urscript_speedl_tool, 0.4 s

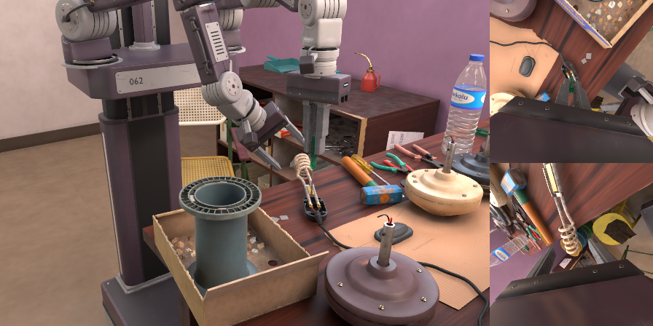R 114 402 970, 61 71 36, -76 66 0, 78. L 140 310 789, 2 100 -4, -80 4 60, 12. Camera 1313, 0 40 92, 100 -1 0

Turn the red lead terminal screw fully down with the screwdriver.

speedl(in_tool([0.005, -0.002, 0.116, 0.00, 0.00, 0.00]), a=5) # right
rq_move(73) # right
speedl(in_tool([-0.002, 0.000, 0.021, -0.01, 0.00, 1.31]), a=5) # left
rq_move(255) # left
